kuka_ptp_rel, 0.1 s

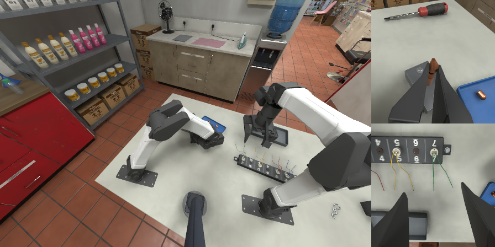R joints 17 2 95 83 89 17, 281 -216 153, -2 0 -100, -1 100 0, 75. L joints 56 34 104 56 155 -76, 393 112 81, 70 59 -41, 64 -77 -1, 12. Camera -85 18 642, 63 15 -76, 23 -97 0

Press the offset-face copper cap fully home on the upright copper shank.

L: PTP_REL {A1 0.00, A2 0.04, A3 0.03, A4 -0.30, A5 0.09, A6 -0.10}
L: GRIP(1.9)
